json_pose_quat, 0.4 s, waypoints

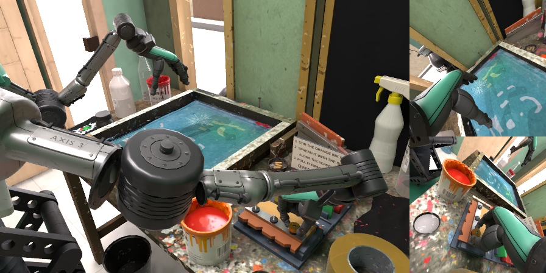R 526 -401 77, 1 2 -100, -3 100 2, 7, tips 15 31 124, 15 62 125, 7 45 63, -10 43 56, -22 42 51. L 555 125 234, 0 0 -100, -100 0 0, 96, tips 15 12 123, 21 -106 124, 4 -106 125, -13 -107 122, -28 -104 102. Base. Camera 119 -705 597, 48 72 -51, 81 -58 -7
{"right": {"position": [0.526, -0.401, 0.077], "rotation": [0.005, -0.016, 1.000, 0.012], "gripper": 0.007, "thumb": [0.015, 0.031, 0.124], "index": [0.015, 0.062, 0.125], "middle": [0.007, 0.045, 0.063], "ring": [-0.010, 0.043, 0.056], "little": [-0.022, 0.042, 0.051]}, "left": {"position": [0.555, 0.125, 0.234], "rotation": [0.000, -0.707, 0.707, 0.001], "gripper": 0.096, "thumb": [0.015, 0.012, 0.123], "index": [0.021, -0.106, 0.124], "middle": [0.004, -0.106, 0.125], "ring": [-0.013, -0.107, 0.122], "little": [-0.028, -0.104, 0.102]}, "base": [0.000, 0.000, 0.000]}

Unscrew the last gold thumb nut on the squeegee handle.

{"right": {"position": [0.526, -0.399, 0.078], "rotation": [0.004, -0.118, 0.993, 0.007], "gripper": 0.000, "thumb": [0.015, 0.046, 0.119], "index": [0.018, 0.046, 0.119], "middle": [0.007, 0.044, 0.063], "ring": [-0.010, 0.044, 0.055], "little": [-0.021, 0.041, 0.052]}, "left": {"position": [0.556, 0.125, 0.234]}}
